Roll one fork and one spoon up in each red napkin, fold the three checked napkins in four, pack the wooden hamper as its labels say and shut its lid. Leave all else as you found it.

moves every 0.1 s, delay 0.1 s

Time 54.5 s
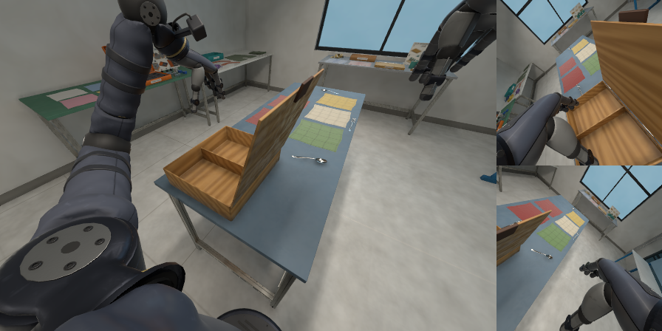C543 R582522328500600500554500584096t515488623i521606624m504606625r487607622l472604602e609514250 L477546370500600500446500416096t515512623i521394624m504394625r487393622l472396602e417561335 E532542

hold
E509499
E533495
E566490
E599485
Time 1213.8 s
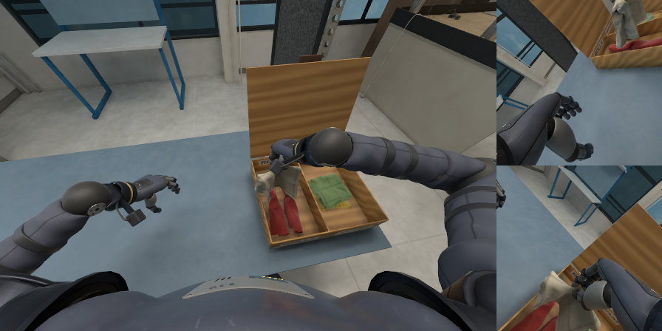C555 R528607325500600500458500591000t517545623i523557626m504551624r487548621l472550610e618571291 L437628308500600500452500412062t515492624i521415625m504414625r487414622l473411609e375589225 E500554

B500500455
L499500499 B500500467
R498499500 B500500479
hold
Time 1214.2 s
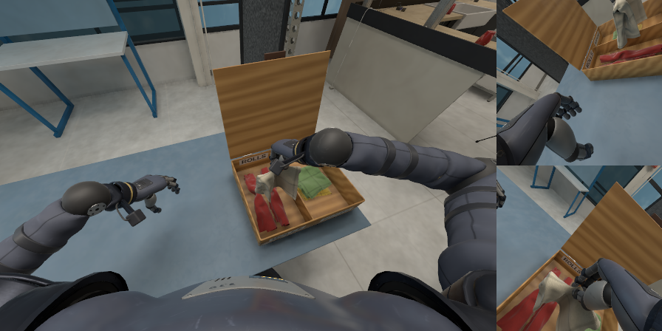C555 R528607325500600500458500591000t517545623i523557626m504551624r487548621l472550610e618571291 L437628308500600500452500412062t515492624i521415625m504414625r487414622l473411609e375589225 E500554

R498500500500499500500 L499500499
hold
hold
hold
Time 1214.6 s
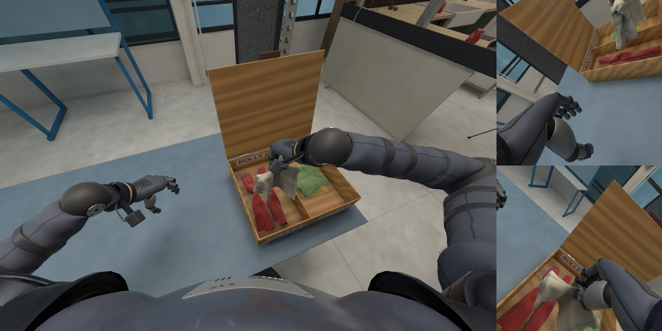C555 R528607325500600500457500590000t517545623i523557626m504551624r487548621l472550610e618571291 L437628308500600500452500412062t515492624i521415625m504414625r487414622l473411609e376588225 E500554

hold
hold
hold
hold
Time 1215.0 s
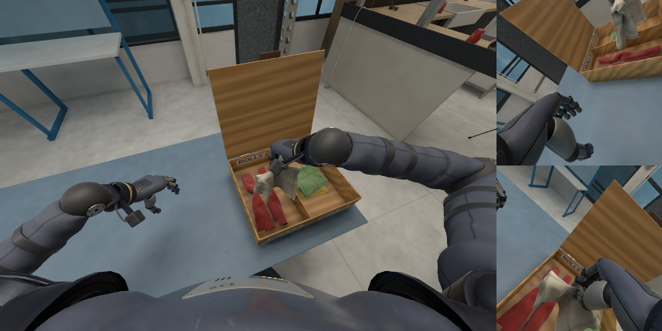C555 R528607325500600500457500590000t517545623i523557626m504551624r487548621l472550610e618571291 L437628308500600500452500412062t515492624i521415625m504414625r487414622l473411609e375588225 E500554

hold
hold
hold
hold
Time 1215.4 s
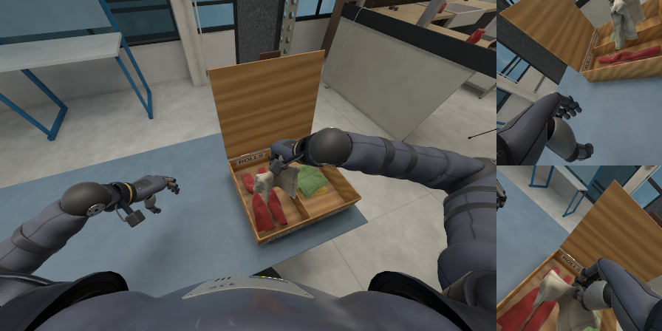C555 R528607325500600500457500590000t517545623i523557626m504551624r487548621l472550610e618571291 L437628308500600500452500412062t515492624i521415625m504414625r487414622l473411609e375588225 E500554

hold
hold
hold
hold
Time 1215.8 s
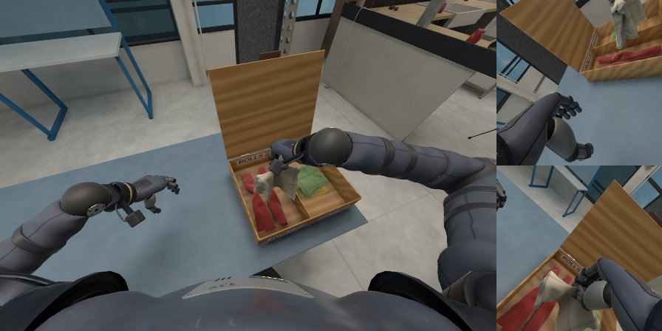C555 R528607325500600500457500590000t517545623i523557626m504551624r487548621l472550610e618571291 L437628308500600500452500412062t515492624i521415625m504414625r487414622l473411609e375588225 E500554

hold
hold
hold
hold
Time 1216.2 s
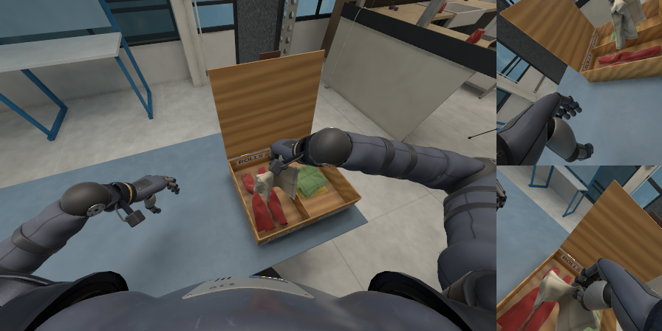C555 R528607325500600500457500590000t517545623i523557626m504551624r487548621l472550610e618571291 L437628308500600500452500412062t515492624i521415625m504414625r487414622l473411609e375588225 E500554

hold
hold
hold
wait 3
R505500500
